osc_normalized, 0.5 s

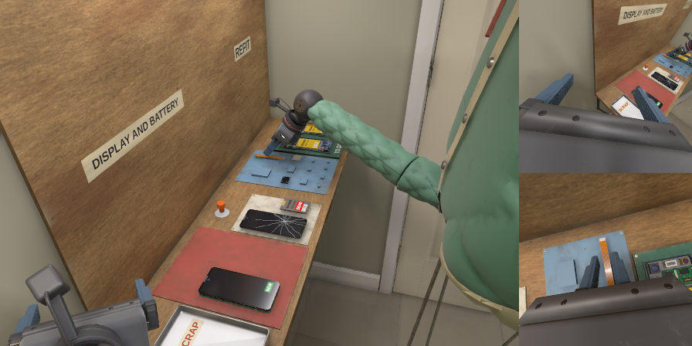R 660 -572 30, 62 5 -79, 8 -100 0, 23. L 534 235 283, 71 -59 -38, -67 -73 -13, 110. Base. Camera 192 428 665, 38 -75 -55, -91 -42 -6

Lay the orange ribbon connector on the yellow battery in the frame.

[0.006, 0.006, -0.051, 0.000, 0.000, 0.000, 0.58, 0.000, 0.000, 0.000, 0.000, 0.000, 0.000, -1.00, 0.000, 0.000, 0.000]
